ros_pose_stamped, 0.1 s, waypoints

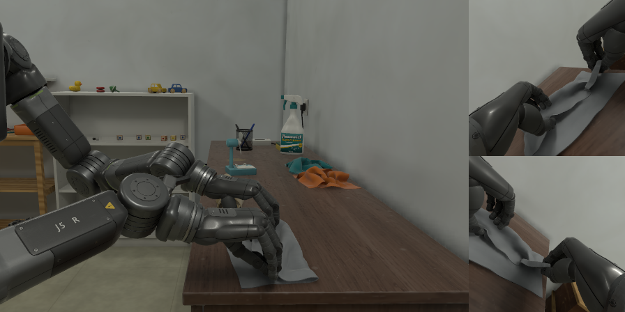R 594 -113 830, 52 6 -85, 84 10 53, 0, tips 14 43 124, 21 50 126, 5 47 126, -12 47 122, -28 49 109. L 598 39 827, 47 -12 -88, -85 21 -48, 26, tips 15 -27 125, 21 -67 126, 4 -68 125, -13 -68 122, -27 -70 109. Base. Camera 519 -664 1108, 4 98 -18, 100 -3 1
right_pose: {position: {x: 0.5936, y: -0.1125, z: 0.8297}, orientation: {x: 0.637, y: 0.720, z: 0.205, w: 0.182}}
right_gripper: {position: 0.0000}
right_thumb: {thumb_x: 0.0142, thumb_y: 0.0427, thumb_z: 0.1244}
right_index: {index_x: 0.0206, index_y: 0.0504, index_z: 0.1256}
right_middle: {middle_x: 0.0047, middle_y: 0.0470, middle_z: 0.1257}
right_ring: {ring_x: -0.0122, ring_y: 0.0472, ring_z: 0.1217}
right_little: {little_x: -0.0281, little_y: 0.0489, little_z: 0.1094}
left_pose: {position: {x: 0.5979, y: 0.0392, z: 0.8266}, orientation: {x: -0.597, y: 0.762, z: -0.196, w: 0.154}}
left_gripper: {position: 0.0257}
left_thumb: {thumb_x: 0.0148, thumb_y: -0.0267, thumb_z: 0.1248}
left_index: {index_x: 0.0209, index_y: -0.0669, index_z: 0.1257}
left_middle: {middle_x: 0.0038, middle_y: -0.0678, middle_z: 0.1254}
left_ring: {ring_x: -0.0125, ring_y: -0.0675, ring_z: 0.1217}
left_little: {little_x: -0.0271, little_y: -0.0700, little_z: 0.1093}
base: {forward: 0.0000, left: 0.0000, turn_left: 0.000}

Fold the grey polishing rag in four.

right_pose: {position: {x: 0.5932, y: -0.1125, z: 0.8299}, orientation: {x: 0.637, y: 0.721, z: 0.205, w: 0.182}}
right_thumb: {thumb_x: 0.0176, thumb_y: 0.0640, thumb_z: 0.1154}
right_index: {index_x: 0.0195, index_y: 0.0370, index_z: 0.1199}
right_middle: {middle_x: 0.0050, middle_y: 0.0417, middle_z: 0.1230}
right_ring: {ring_x: -0.0121, ring_y: 0.0477, ring_z: 0.1217}
right_little: {little_x: -0.0271, little_y: 0.0496, little_z: 0.1094}
left_pose: {position: {x: 0.6012, y: 0.0386, z: 0.8259}, orientation: {x: -0.597, y: 0.762, z: -0.197, w: 0.155}}
left_gripper: {position: 0.0262}
left_thumb: {thumb_x: 0.0150, thumb_y: -0.0267, thumb_z: 0.1248}
left_index: {index_x: 0.0209, index_y: -0.0668, index_z: 0.1257}
left_middle: {middle_x: 0.0038, middle_y: -0.0683, middle_z: 0.1259}
left_ring: {ring_x: -0.0125, ring_y: -0.0669, ring_z: 0.1217}
left_little: {little_x: -0.0271, little_y: -0.0702, little_z: 0.1093}
base: {forward: 0.0004, left: -0.0002, turn_left: 0.000}
